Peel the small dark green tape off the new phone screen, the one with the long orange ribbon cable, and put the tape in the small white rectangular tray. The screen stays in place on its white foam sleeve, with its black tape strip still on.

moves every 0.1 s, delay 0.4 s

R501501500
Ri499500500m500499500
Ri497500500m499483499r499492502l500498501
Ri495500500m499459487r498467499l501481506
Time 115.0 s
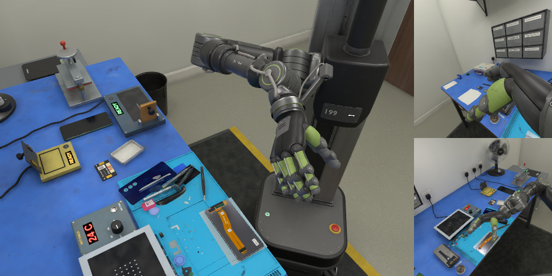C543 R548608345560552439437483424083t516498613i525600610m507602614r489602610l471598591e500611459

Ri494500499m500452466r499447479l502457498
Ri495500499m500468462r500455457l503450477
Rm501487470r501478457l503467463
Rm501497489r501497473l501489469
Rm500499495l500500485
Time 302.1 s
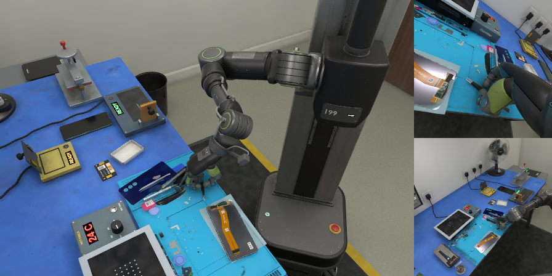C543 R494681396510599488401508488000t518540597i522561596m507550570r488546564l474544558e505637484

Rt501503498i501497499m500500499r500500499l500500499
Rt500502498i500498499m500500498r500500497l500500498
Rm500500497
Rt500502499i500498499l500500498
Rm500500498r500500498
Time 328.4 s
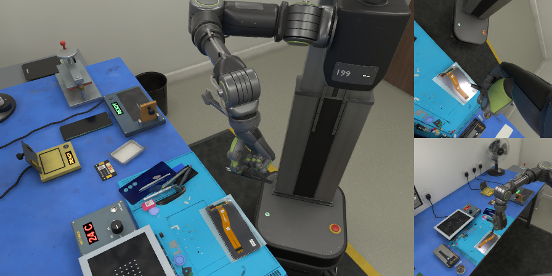C543 R517641374465578448577555532000t518542597i523556596m507550561r488548555l474545551e499588461

R501482500e500476499
R501489500e500484499
R501495500e500493500
Re500499501
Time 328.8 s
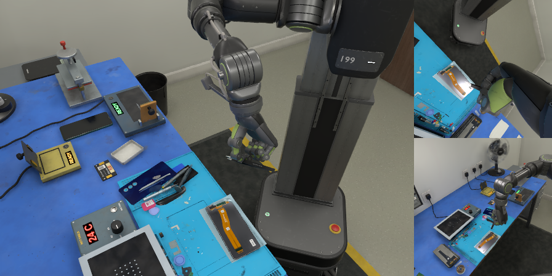C543 R517631374465578448577555531000t518542597i523556596m507550561r488548555l474545551e499578461

hold
hold
hold
R509502492497498498500
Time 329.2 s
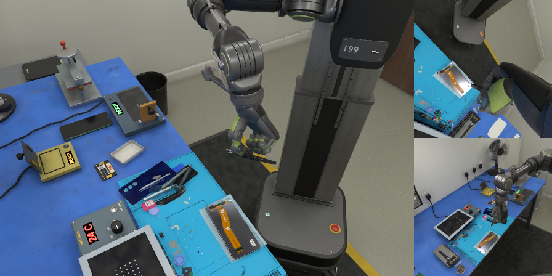C543 R517627374465578448577555532000t518542597i523556596m507550561r488548555l474545551e499571460

R517504484493496495500
R521505480490496494500
R521505480489496493500
R522504481489496493500
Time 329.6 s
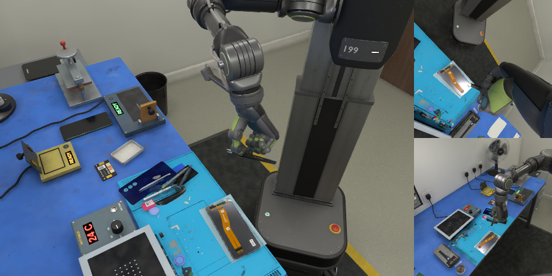C543 R517627374466578448577555531000t518542597i523556596m507550561r488548555l474545551e499571461

R522503481489496493500
R522501481489497493500
R522501482489497492500
R522500482489497492500
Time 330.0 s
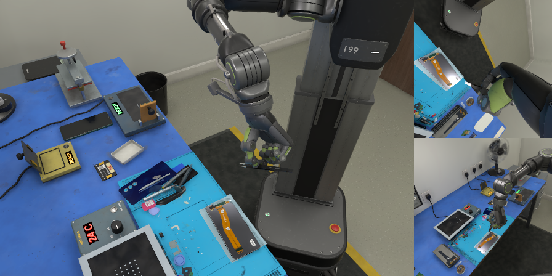C543 R525629366475573436580553529000t518542597i523556596m507550561r488548555l474545551e499570458

R522500483489498493500
R521499484489498493500
R521498485489498492500
R520497485489499492500
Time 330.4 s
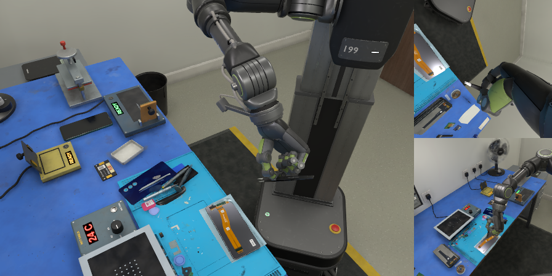C543 R534629358485564425584549524000t518542597i523556596m507550561r488548555l474545551e499570455

R519497485489500492500
R519497486489500492500
R518496487489501492500
R516495488490502493500
